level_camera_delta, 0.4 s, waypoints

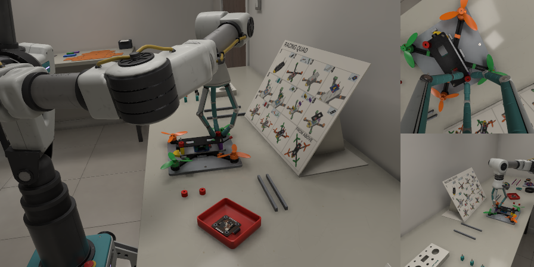R 25 370 797, 0 100 0, 79 0 61, 21, tips 0 -17 199, 15 9 199, -15 8 199. Base. Camera 428, -3 42 91, 100 8 0

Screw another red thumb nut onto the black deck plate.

R500500500500498500493t500504500i496498500m504498500 B500500500
